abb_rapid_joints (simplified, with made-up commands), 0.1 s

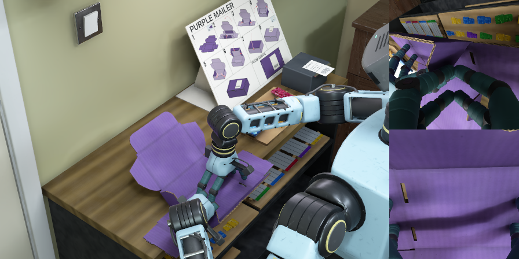R joints 64 9 -75 83 63 -96 -26, 456 20 807, 0 0 -100, -7 100 0, 112, tips 18 -78 124, 19 78 123, -19 79 124, -19 -78 123. L joints -9 48 -7 132 65 -59 -64, 418 145 850, 43 -63 -65, 26 78 -58, 0, tips 19 6 131, 19 -6 130, -19 -6 130, -19 7 131. Torso joints 632. Base. Camera -275 907 1879, 54 -58 -61, -73 -69 1
T_ROB_R: MoveAbsJ [64.2,9.4,-75.0,82.6,63.2,-96.2,-25.9], v10, fine, tool0;
T_ROB_R: g_MoveTo 111.7;
T_ROB_R: Set_thumb [18.1,-78.0,123.8];
T_ROB_R: Set_index [18.6,78.1,123.4];
T_ROB_R: Set_middle [-18.6,78.7,123.6];
T_ROB_R: Set_ring [-18.6,-78.2,123.5];
T_ROB_L: MoveAbsJ [-9.3,47.8,-6.5,132.3,65.1,-59.2,-63.5], v10, fine, tool0;
T_ROB_L: g_MoveTo 0.0;
T_ROB_L: Set_thumb [18.6,6.5,130.6];
T_ROB_L: Set_index [18.6,-6.3,130.3];
T_ROB_L: Set_middle [-18.6,-6.5,130.4];
T_ROB_L: Set_ring [-18.6,6.6,130.6];
Set_torso [631.7];
Set_base [0.0,0.0,0.0];

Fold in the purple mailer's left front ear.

T_ROB_R: MoveAbsJ [63.7,9.2,-75.5,81.8,62.9,-95.5,-26.4], v40, fine, tool0;
T_ROB_R: Set_thumb [17.9,-76.6,124.7];
T_ROB_R: Set_index [18.6,75.8,124.4];
T_ROB_R: Set_middle [-18.6,76.9,124.8];
T_ROB_R: Set_ring [-18.6,-77.0,124.8];
T_ROB_L: MoveAbsJ [-9.5,45.8,-10.7,134.0,59.3,-58.4,-60.6], v200, fine, tool0;
T_ROB_L: Set_thumb [18.6,4.1,129.4];
T_ROB_L: Set_index [18.6,-3.8,128.5];
T_ROB_L: Set_middle [-18.6,-3.4,129.2];
T_ROB_L: Set_ring [-18.6,3.2,129.3];
